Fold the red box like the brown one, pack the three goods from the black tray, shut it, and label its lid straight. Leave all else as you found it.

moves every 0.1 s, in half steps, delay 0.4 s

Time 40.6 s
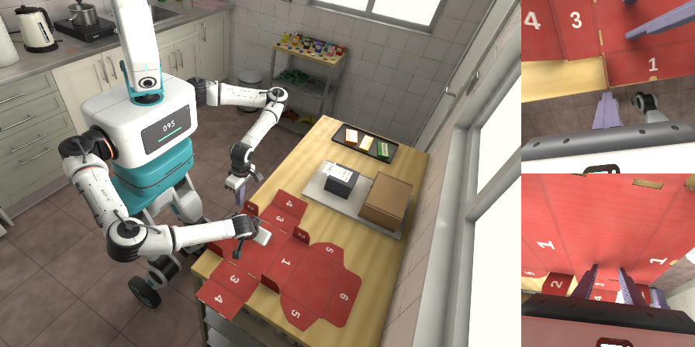C544 R522733410532581549416500554049e434659349 L498732443500600500446500416000e529651510

R496532501
R493534500 L504500495
R492538498 L507498488
R492542498 L510492486500498500500
R491544497 L514482486
L518474488
L518470488
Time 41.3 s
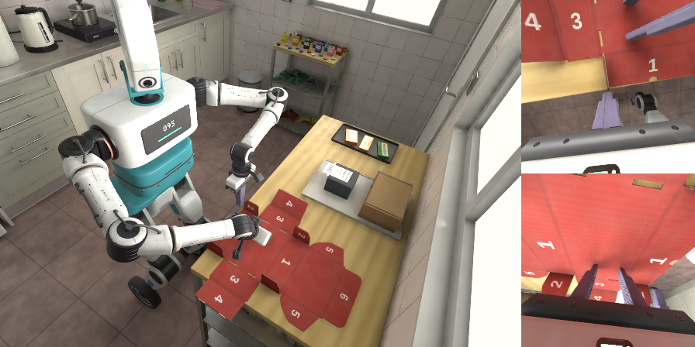C544 R522733410532581549416500554049e433659349 L498732443500600500446500416000e529651510

L527466482
L533466478500500500500
L541470475501500502500
L546476472501500502500
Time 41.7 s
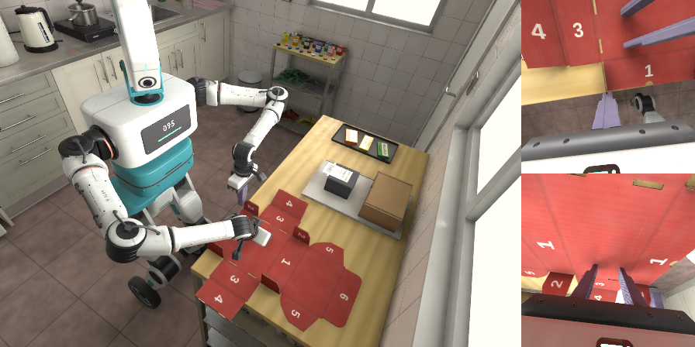C544 R522733410533580550416500554049e433660348 L500728440500600500447500415000e529649509

L551482469502498503500
L553492467503498505500
L553502467504500507500
L551512469503500508500
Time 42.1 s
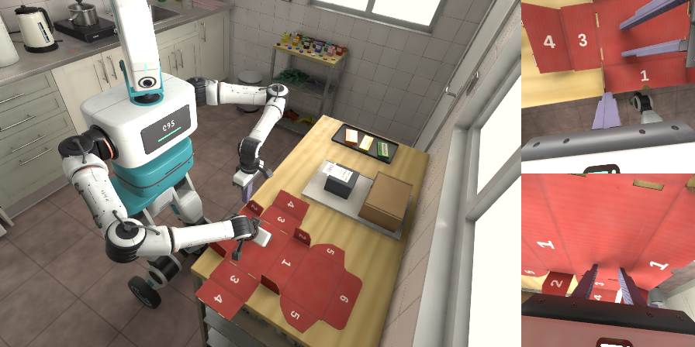C544 R522733410534580550417501555049e433660348 L505720437498600501446500416000e529646507

L548524471504500509500
L543530474506500508500
L529524483504500507500
L518514491
